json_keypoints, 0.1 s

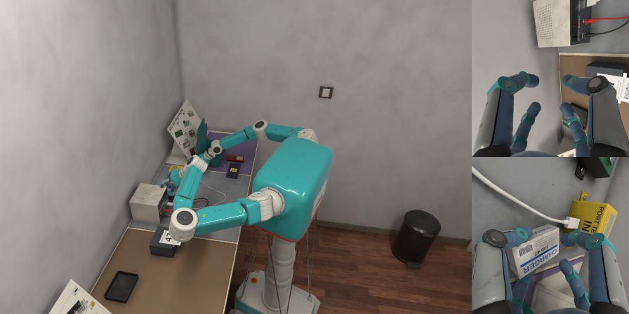R 675 -143 37, 53 43 -73, 85 -23 48, 51, tips 0 -38 123, 26 0 120, 0 26 120, -38 0 123. L 484 302 322, 68 14 -72, -35 -81 -48, 43, tips 0 29 123, 28 0 123, 0 -28 123, -28 0 123. Base. Camera -324 1164 1319, 38 -71 -59, -87 -49 2
{"right": {"points": [611.5, -194.6, 124.9, 645.2, -134.9, 20.2, 705.1, -151.5, 53.9], "thumb": [0.0, -38.5, 122.8], "index": [26.3, 0.0, 120.5], "middle": [0.0, 25.6, 120.3], "ring": [-37.7, 0.0, 122.8]}, "left": {"points": [402.1, 286.0, 408.4, 472.7, 277.0, 306.7, 494.6, 327.8, 337.0], "thumb": [0.0, 28.5, 123.0], "index": [28.4, 0.0, 123.2], "middle": [0.0, -28.1, 123.1], "ring": [-28.4, 0.0, 122.7]}, "base": [0.0, 0.0, 0.000]}

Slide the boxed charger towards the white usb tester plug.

{"right": {"points": [612.4, -193.6, 128.2, 644.8, -133.5, 22.9, 707.2, -150.8, 57.9], "thumb": [0.0, -40.5, 122.8], "index": [28.3, 0.0, 120.5], "middle": [0.0, 27.6, 120.4], "ring": [-39.7, 0.0, 122.8]}, "left": {"points": [402.0, 286.2, 408.4, 472.5, 277.1, 306.7, 494.5, 327.9, 337.0], "thumb": [0.0, 29.0, 123.2], "index": [28.4, 0.0, 122.6], "middle": [0.0, -27.4, 122.8], "ring": [-29.1, 0.0, 122.8]}}
